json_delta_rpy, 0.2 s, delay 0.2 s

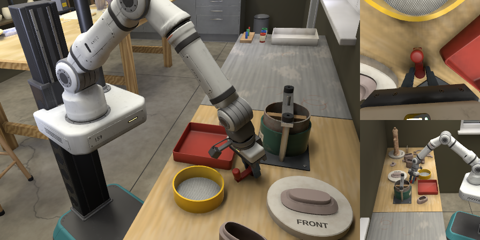R 655 163 18, 12 30 -95, -93 37 0, 29. Base. Camera 960 -452 594, -60 62 -51, 75 66 -6

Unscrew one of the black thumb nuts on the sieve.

{"arm": {"position": {"x": -0.4, "y": 0.0, "z": 2.8}, "grip": 0.36}}
